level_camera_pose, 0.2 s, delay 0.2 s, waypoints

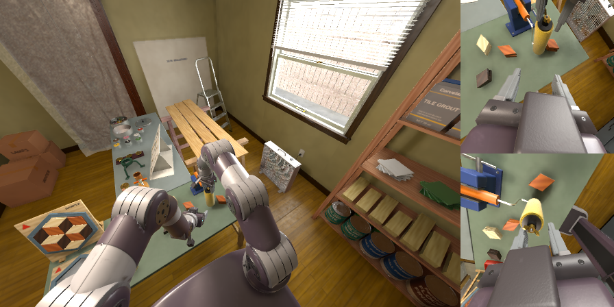R -126 766 524, 0 100 0, 88 0 -47, 44. L -159 748 368, 8 76 65, 99 1 -14, 66. Base. Camera 1814, 0 68 74, 100 0 0
R469691381500600500588500453044 L460687342508576565599501486066 B500500500

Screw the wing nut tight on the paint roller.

R467691384499600500600501501032 L460687342510576565599499486066 B501499500
